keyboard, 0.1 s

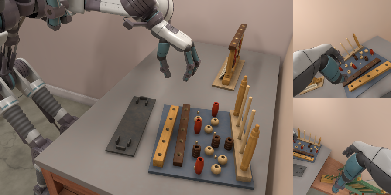R -195 115 421, 0 100 0, 89 0 -46, 119, tips 21 -14 152, 30 130 154, 6 130 155. L 98 406 721, 10 99 -3, -94 10 33, 41, tips 22 -26 153, 33 -88 155, 9 -87 155. Base. Camera 627, 0 57 82, 100 0 0

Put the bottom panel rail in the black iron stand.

L> a7 f18 s13 l1 x10 thumb 0 -7 -1 index 0 3 -1 middle 0 5 -1
